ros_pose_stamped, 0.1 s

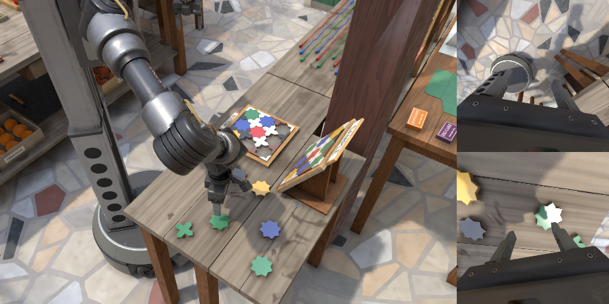R 302 -453 862, 0 0 -100, -44 -90 0, 72. L 319 379 984, 0 0 -100, 95 -30 0, 80. Base. Camera 192 -1136 1879, 13 65 -75, 98 -19 0
right_pose: {position: {x: 0.3015, y: -0.4528, z: 0.8617}, orientation: {x: 0.975, y: -0.223, z: 0.000, w: 0.001}}
right_gripper: {position: 0.0718}
left_pose: {position: {x: 0.3185, y: 0.3787, z: 0.9836}, orientation: {x: 0.807, y: 0.591, z: -0.003, w: 0.001}}
left_gripper: {position: 0.0797}
base: {forward: 0.0000, left: 0.0000, turn_left: 0.000}

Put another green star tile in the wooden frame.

right_pose: {position: {x: 0.2913, y: -0.4844, z: 0.8496}, orientation: {x: 0.974, y: -0.227, z: 0.000, w: 0.001}}
left_pose: {position: {x: 0.3189, y: 0.3790, z: 0.9834}, orientation: {x: 0.807, y: 0.591, z: -0.003, w: 0.001}}
base: {forward: 0.0000, left: -0.0001, turn_left: 0.000}
